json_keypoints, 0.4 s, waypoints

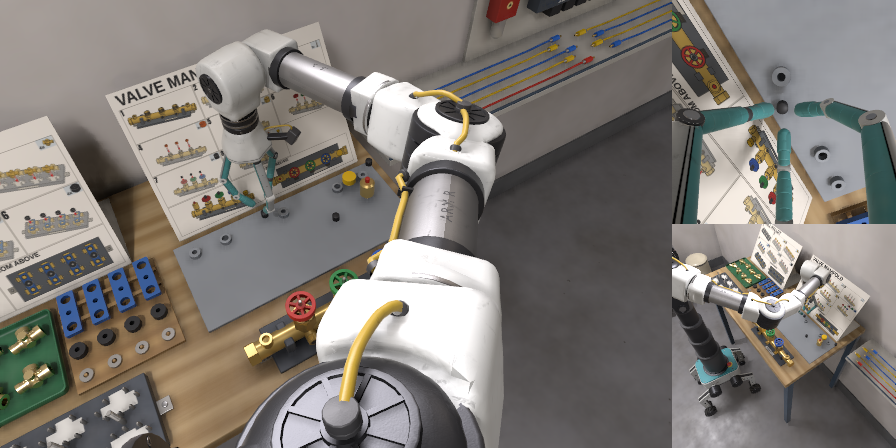R 606 -256 57, -1 0 -100, -64 77 0, 25, tips 0 -19 199, 16 10 199, -16 10 199. Base. Camera 10 -193 769, 55 -20 -81, -38 -92 -3
{"arm": {"points": [606.6, -256.1, 176.8, 620.3, -273.4, 56.7, 591.5, -238.6, 56.9], "thumb": [0.0, -18.8, 199.4], "index": [16.4, 9.8, 199.1], "middle": [-16.4, 9.5, 199.3]}, "base": [0.0, 0.0, 0.000]}

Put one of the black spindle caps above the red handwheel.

{"arm": {"points": [607.9, -256.0, 150.4, 622.4, -273.8, 30.4, 593.3, -238.6, 30.4], "thumb": [0.0, -19.0, 199.4], "index": [16.6, 10.1, 199.2], "middle": [-16.9, 9.8, 199.3]}}
